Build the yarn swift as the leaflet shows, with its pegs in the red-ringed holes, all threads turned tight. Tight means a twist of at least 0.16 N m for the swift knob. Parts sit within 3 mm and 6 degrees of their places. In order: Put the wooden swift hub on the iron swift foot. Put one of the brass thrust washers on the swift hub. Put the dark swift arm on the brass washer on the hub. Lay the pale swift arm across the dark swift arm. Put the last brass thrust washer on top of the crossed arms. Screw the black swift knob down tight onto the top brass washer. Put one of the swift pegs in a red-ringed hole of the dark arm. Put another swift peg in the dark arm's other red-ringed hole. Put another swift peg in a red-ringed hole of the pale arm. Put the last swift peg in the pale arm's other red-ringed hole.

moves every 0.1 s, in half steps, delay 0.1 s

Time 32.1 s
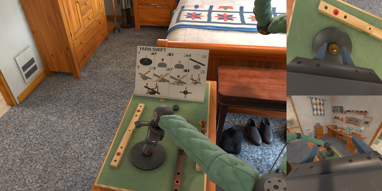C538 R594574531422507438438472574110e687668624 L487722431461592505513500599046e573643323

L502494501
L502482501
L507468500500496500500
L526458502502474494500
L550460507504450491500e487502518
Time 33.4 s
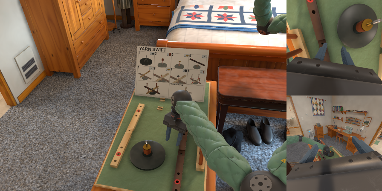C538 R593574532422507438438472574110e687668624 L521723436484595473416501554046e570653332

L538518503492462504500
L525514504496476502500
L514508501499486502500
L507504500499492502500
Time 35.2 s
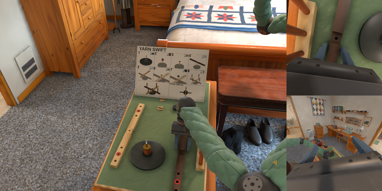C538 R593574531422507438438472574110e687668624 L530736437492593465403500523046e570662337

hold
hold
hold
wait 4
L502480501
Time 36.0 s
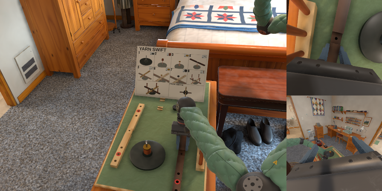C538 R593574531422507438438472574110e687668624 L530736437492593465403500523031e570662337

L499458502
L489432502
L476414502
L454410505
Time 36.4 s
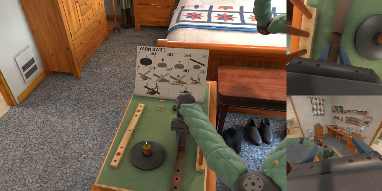C538 R593574531422507438438472574110e687668624 L529728437492593465403500523031e570660336

L431418505
L415438506e469482537
L402452506e468488546
L400466507e469494551
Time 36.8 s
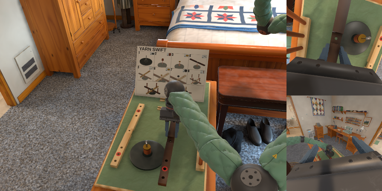C538 R593574531422507438438472574110e687668624 L514712438492593465403500523031e565654339

L398474506e468494556
L408480506
L424486505499500502500
L446492505
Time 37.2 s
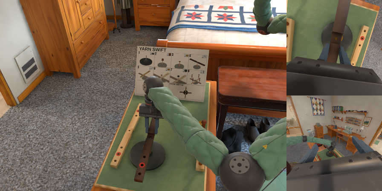C538 R593574531422507438438472574110e687668624 L493707439493593465403501523031e559652348

L468498503
L486500502
L494502501
hold
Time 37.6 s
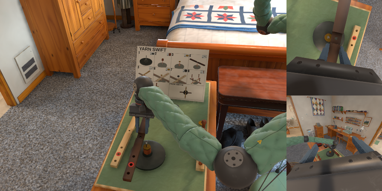C538 R593574531422507438438472574110e687668624 L484707439492593464403501523031e557652352

hold
hold
L504496501
hold
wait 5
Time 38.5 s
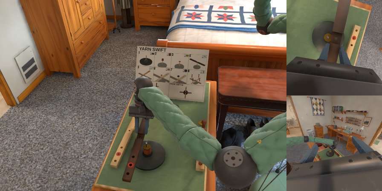C538 R593574531422507438438472574110e687668624 L483707439492593464403500523031e557652352

hold
L514496498
L526498495499498502500
L533500493
L530500493
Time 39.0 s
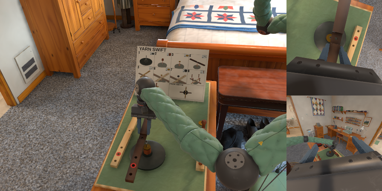C538 R593574531422507438438472574110e687668624 L487708439492593464402500522031e558652351

L522504494497500500500
L513508500
L506510502
L502508501
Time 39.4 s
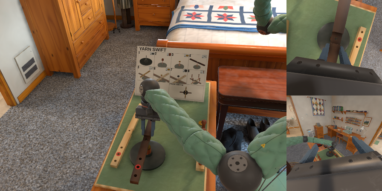C538 R593574531422507438438472574110e687668624 L490710438492593463402500522031e559653349

hold
hold
hold
hold
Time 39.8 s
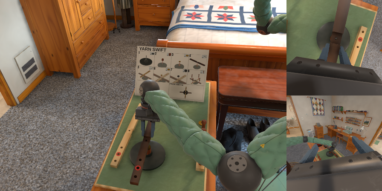C538 R593574531422507438438472574110e687668624 L490711438492593463402500522031e559653349

L506502502496500505500
L506510502496500509500
L506516502497500508500
L504520501
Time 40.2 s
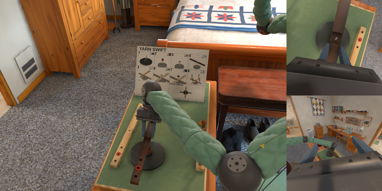C538 R593574531422507438438472574110e687668624 L490713438487591461403496522031e560654349

L504524501501498496500
L504524501503498492500
L504518501505500494500
L504508501504500495500
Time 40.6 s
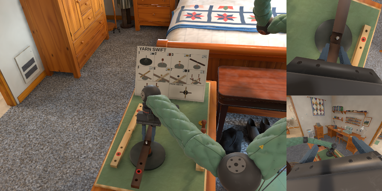C538 R593574531422507438438472574110e687668624 L490719438490592462402499522031e560656350

L504502501
hold
hold
L503494500500500500500
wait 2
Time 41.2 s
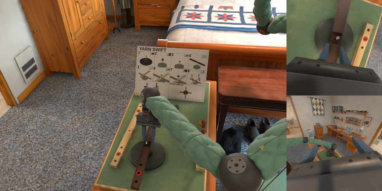C538 R593574531422507438438472574110e687668624 L490720438491593463403500522031e560656350

hold
L504496501500500500515
hold
hold
L502496501
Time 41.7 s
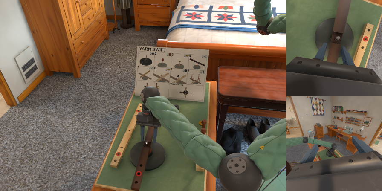C538 R593574531422507438438472574110e687668624 L491720438492593463403500522046e560656349

hold
hold
hold
L503496500
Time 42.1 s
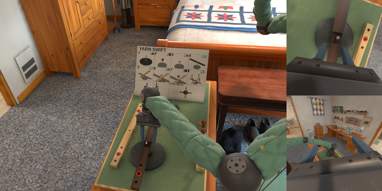C538 R593574531422507438438472574110e687668624 L490720438492593463403500522046e560656350

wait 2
L503480502
L501466506
L485458529
L471460555497502500500
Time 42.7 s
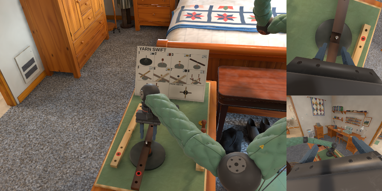C538 R593574531422507438438472574110e687668624 L490715439491593463403500522046e560655350

L461472578497504500500
L452486589
L448498591499504502500
L451506588499504502500
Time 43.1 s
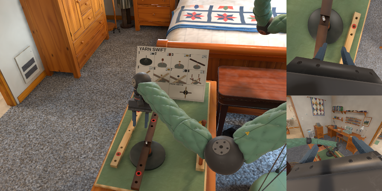C538 R593574532422507438438472574110e687668624 L480712456491592462403501524046e553656366

L454522583499504502500
L459540574499504502500
L472552554499504502500
L484554531500504503500
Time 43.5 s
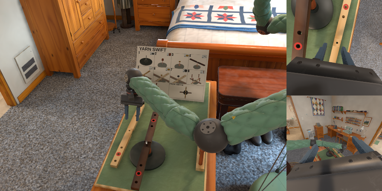C538 R593574532422507438438472574110e686668624 L469718473490592461404501527046e549658388

L495542514
L499528504499502502500
L502516501
L501508498
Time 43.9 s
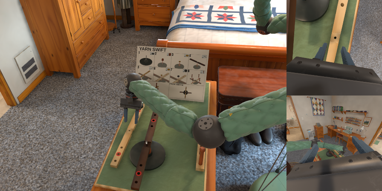C538 R594574532422507438438472574110e687668624 L468727476489591461404500528046e549661395

hold
L503498500
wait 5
L502496497
hold
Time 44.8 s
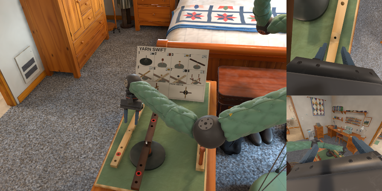C538 R594574532422507438438472574110e687668624 L468728476489591461404500529046e549662396

hold
hold
L502510497
L502522494
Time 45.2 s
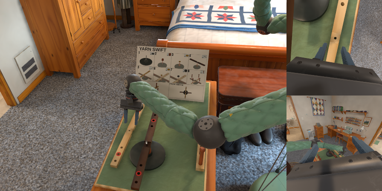C538 R594574532422507438438472574110e687668624 L468728476489591461404500529046e549662395

L502528494
L501526496502500501500
L502518497
L502508497
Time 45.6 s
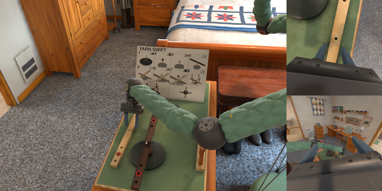C538 R593574532422507438438472574110e687668624 L468734475488591461404500529046e550664396

L504502498
hold
hold
L502496501500500500469
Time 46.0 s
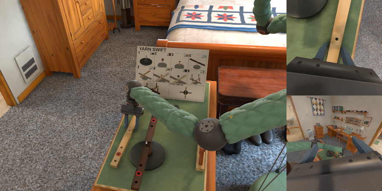C538 R594574532422507438438472574110e687668624 L468736474488592461404500529046e551665395

hold
L503496500
hold
hold
hold
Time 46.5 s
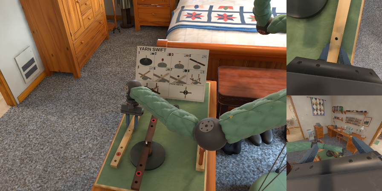C538 R593574532422507438438472574110e687668624 L468736475488592461404500529031e551664396

L501484498500504500500
L501468498500508500500
L501454498499516502500
L504446498499526502500
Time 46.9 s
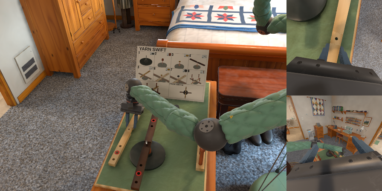C538 R593574532422507438438472574110e687668624 L468732474487592462406500533031e550663394

L505440496500532500500
L506438489500536500500
L511442486500536500500
L514444481500534500500
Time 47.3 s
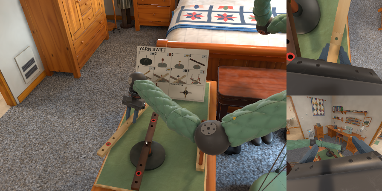C538 R594574532422507438438472574110e687668624 L468720473477591466417499556031e549658386

L518448476500534500500
L522452471500536500500
L528460466498536499500
L531466463498534499500
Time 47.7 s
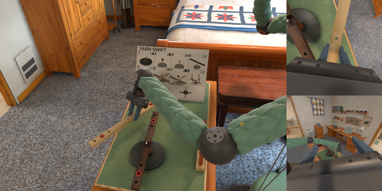C538 R593574532422507438438472574110e687668624 L472710468469591474435499576031e550652372

L532474461500534500500
L534482458500536500500
L535486457500536500500
L535488457500534500500
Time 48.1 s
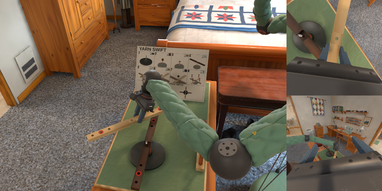C538 R593574531422507438438472574110e687668624 L479706459463591483458500591031e554647356

L534492458500534500500
L535496457500536500500e525478441
L538496456500534500500
L537494458500534500500
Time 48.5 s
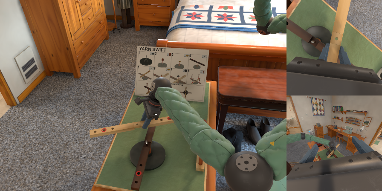C538 R593574531422507438438472574110e687668624 L486705449460591493483500599031e561642340

L538498456500536500500
L535498457500534500500
L532500461500530500500
L526502472500524500500
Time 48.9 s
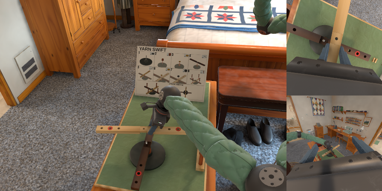C538 R594574531422507438438472574110e687668624 L494706440460591504510500600031e569637326

L519502482500516500500
L513502490500510500500
L506502495500506500500
L503500500
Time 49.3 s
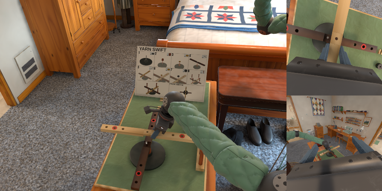C538 R593574532422507438438472574110e687668624 L497707436461591509521500598031e573634319

L503498500
hold
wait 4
L503494502
hold
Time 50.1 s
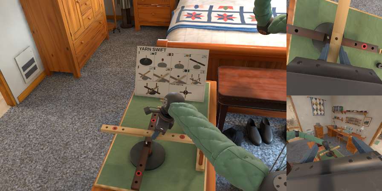C538 R593574531422507438438472574110e687668624 L497707436461592509522500598031e574634319

L503496502
hold
hold
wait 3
L500496487499502502500
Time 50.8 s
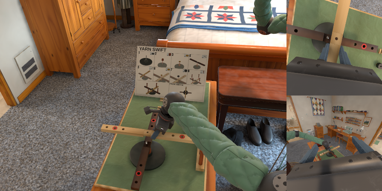C538 R593574531422507438438472574110e687668624 L497708436461592509522500598031e573634319

L496498472
L496500469
L496502472
L498504483
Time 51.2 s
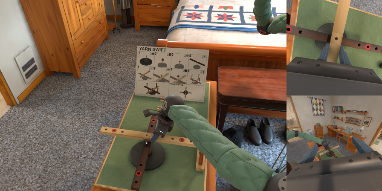C538 R593574531422507438438472574110e687668624 L496708432461591509523500597031e575633316

L500508493
L502510501
L503510502
L504510501
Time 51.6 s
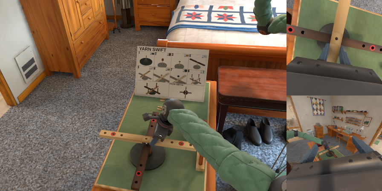C538 R593574531422507438438472574110e687668624 L495711429460591509522500597031e576633316

L503508500
L503502500
hold
hold
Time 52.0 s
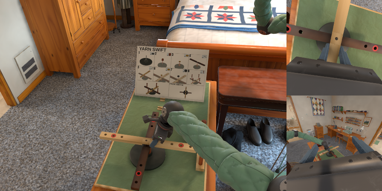C538 R593574531422507438438472574110e687668624 L495713429461591509523500597031e576634316

hold
L503502502498500506500
L506508502494500511500
L506510502
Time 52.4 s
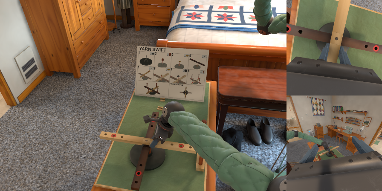C538 R593574531422507438438472574110e687668624 L495714429458590508522502597031e576634316

L504510501
L504508501504502495500
L504504501506500492500
L504504501505500494500e492504511
